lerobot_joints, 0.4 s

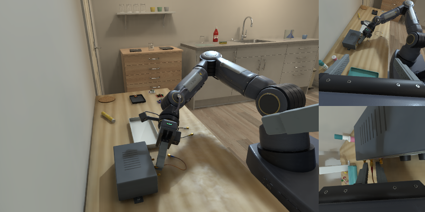R joints 77 58 74 116 143 -26 17, 474 -193 46, 45 71 -53, -3 -59 -81, 17. L joints -1 0 1 98 36 82 92, 376 110 332, 2 -83 -56, -99 -8 8, 110. Torso joints 448. Camera 606 258 431, -27 -88 -39, -95 30 -3
{"right_j1.pos": 76.7, "right_j2.pos": 58.4, "right_j3.pos": 73.7, "right_j4.pos": 115.8, "right_j5.pos": 142.6, "right_j6.pos": -26.1, "right_j7.pos": 17.1, "right_grip.pos": 16, "left_j1.pos": -0.5, "left_j2.pos": 0.1, "left_j3.pos": 0.6, "left_j4.pos": 98.0, "left_j5.pos": 36.4, "left_j6.pos": 81.5, "left_j7.pos": 92.4, "left_grip.pos": 100, "t1.pos": 448.3}

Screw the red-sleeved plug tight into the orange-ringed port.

{"right_j1.pos": 50.1, "right_j2.pos": 30.2, "right_j3.pos": 51.8, "right_j4.pos": 119.6, "right_j5.pos": 128.0, "right_j6.pos": -21.8, "right_j7.pos": 41.8, "right_grip.pos": 16, "left_j1.pos": -0.6, "left_j2.pos": 0.1, "left_j3.pos": 0.6, "left_j4.pos": 97.8, "left_j5.pos": 36.4, "left_j6.pos": 81.7, "left_j7.pos": 92.7, "left_grip.pos": 100, "t1.pos": 446.5}
